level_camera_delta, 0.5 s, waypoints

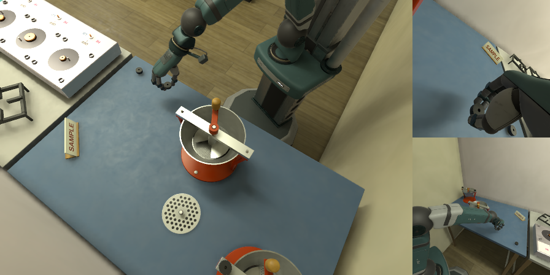R -117 668 521, 0 100 0, -90 0 -44, 19, tips 15 29 124, 21 62 125, 4 63 125. Camera 741, 3 90 43, 100 -3 0

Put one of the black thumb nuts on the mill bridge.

R539415426500485496485t502516495i499491497m500495498
